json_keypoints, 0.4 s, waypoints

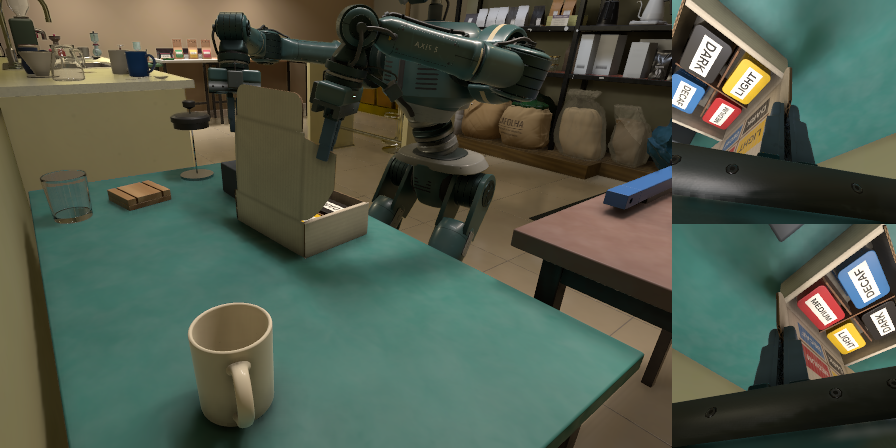R 589 -120 211, 16 18 -97, -87 49 -6, 3. L 597 183 212, 15 -18 -97, 89 45 5, 3. Base. Camera 1094 720 397, -64 -65 -40, -72 70 2
{"right": {"points": [569.3, -140.9, 327.9, 598.7, -125.1, 212.1, 578.9, -114.0, 210.8]}, "left": {"points": [578.6, 205.5, 328.6, 607.2, 188.5, 212.8, 586.9, 178.2, 211.5]}, "base": [0.0, 0.0, 0.000]}

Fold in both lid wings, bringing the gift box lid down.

{"right": {"points": [545.3, -128.3, 324.7, 582.7, -119.8, 210.4, 566.1, -102.9, 208.6]}, "left": {"points": [554.3, 195.1, 324.8, 591.5, 184.4, 210.5, 574.2, 168.3, 208.9]}, "base": [0.1, 0.0, 0.000]}
